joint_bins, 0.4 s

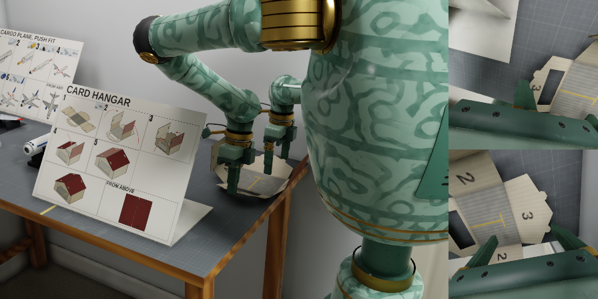R joints 46 -14 -54 45 59 -100 33, 452 57 860, -2 2 -100, 70 -71 -2, 110. L joints 78 38 -124 104 89 -72 -40, 330 227 862, -11 11 -99, 69 -70 -16, 0. Torso joints 454. Base. Camera -691 570 1460, 87 -27 -41, -28 -96 3

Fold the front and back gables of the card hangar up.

132 124 126 104 123 150 110 255 121 115 124 110 140 121 125 0 128 128 128 128
